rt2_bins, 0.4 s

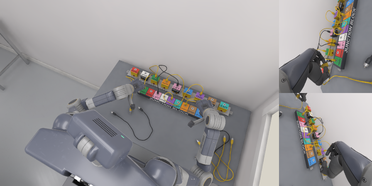R 523 -288 225, 23 -14 -96, 76 64 9, 10, tips 17 29 106, 17 65 108, 6 43 75, -10 40 66, -22 39 60. L 535 126 151, 35 29 -89, -79 61 -10, 2, tips 17 -35 106, 18 -57 108, 7 -45 63, -10 -43 56, -22 -42 50. Base. Camera -14 -200 1236, 42 24 -87, 45 -89 -3

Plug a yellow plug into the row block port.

0 128 128 128 128 128 128 229 128 128 128 128 128 128 128 128 128 128 128 128 128 128 128 161 108 134 160 97 160 255 128 128 128 128 128 128 128 128 128 128 128 128 128 128 128 128 128 128
